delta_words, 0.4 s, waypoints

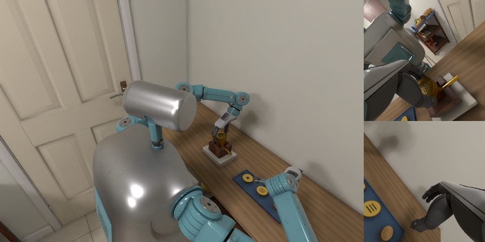R 402 709 524, 28 94 17, 66 -32 68, 65, tips 15 7 125, 21 87 125, 4 86 125. L 179 720 847, 1 100 -1, 83 0 56, 51, tips 16 -13 125, 21 -78 125, 4 -79 125. Base. Camera 1676, -2 59 81, 100 3 0

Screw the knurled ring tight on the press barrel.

R right 0 tipaway 0t500500500i500500500m500499500 L right 1 near 1 cw 53 close 15t499476495i500514498m500508498 B500500500
